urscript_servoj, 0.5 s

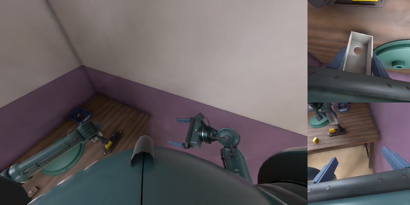R joints -22 7 7 135 -124 79 -57, 327 -125 185, 44 71 -55, 87 -49 6, 110. L joints 12 50 -44 116 11 -88 96, 395 324 76, 37 37 -85, -74 68 -2, 57. Torso joints 494. Base. Camera 108 -6 640, 66 -5 -75, -7 -100 0
servoj([-0.3898, 0.1212, 0.1234, 2.3634, -2.1623, 1.3809, -0.9903]) # right
rq_move(0) # right
servoj([0.2017, 0.8716, -0.7626, 2.0220, 0.2000, -1.5420, 1.6839]) # left
rq_move(123) # left
set_torso([0.494])
set_base([0.000, 0.000, 0.0000])

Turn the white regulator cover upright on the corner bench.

servoj([-0.3870, 0.1211, 0.1216, 2.3616, -2.1643, 1.3816, -0.9887]) # right
servoj([0.1963, 0.8401, -0.8052, 1.9591, 0.1315, -1.5091, 1.6695]) # left
rq_move(146) # left
set_base([0.000, 0.000, 0.0001])
